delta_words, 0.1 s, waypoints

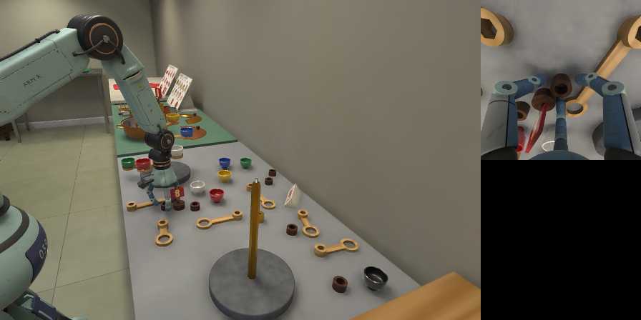R -263 571 894, 0 100 1, -41 -1 91, 53, tips 0 -34 147, 29 17 147, -29 17 147. Base. Camera 595, 1 40 92, 100 -2 0

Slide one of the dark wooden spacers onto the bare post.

R down 4 tipaway 0 open 1t500500500i500500500m500500500 B500500500
